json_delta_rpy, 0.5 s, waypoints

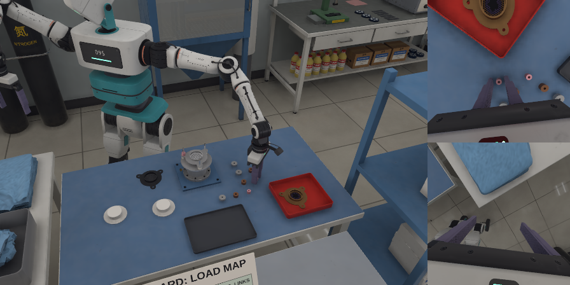R 395 -321 226, 0 0 -100, 0 -100 0, 128. L 230 748 13, 0 0 -100, 99 -13 0, 32. Base. Camera 1271 948 1068, -72 -27 -63, -35 94 0

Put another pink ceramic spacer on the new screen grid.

{"left": {"position": {"x": -0.1, "y": 0.0, "z": 8.0}, "grip": 0.00}}
